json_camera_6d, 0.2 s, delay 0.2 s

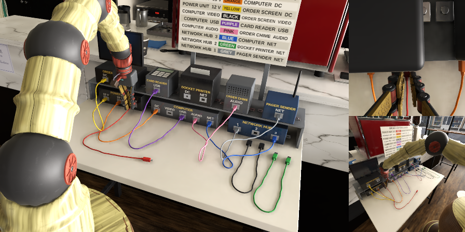R -199 -51 1331, 3 76 65, 93 21 -30, 11. Base. Camera 682, 3 -86 -51
{"arm": {"position": [-0.199, -0.051, 1.331], "rotation": [0.367, -0.610, 0.702, 0.929, 0.214, -0.301], "gripper": 0.011}, "base": [0.000, 0.000, 0.000]}

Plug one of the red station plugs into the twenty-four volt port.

{"arm": {"position": [-0.195, -0.057, 1.340], "rotation": [0.367, -0.614, 0.698, 0.930, 0.214, -0.300], "gripper": 0.000}, "base": [0.000, 0.000, 0.000]}
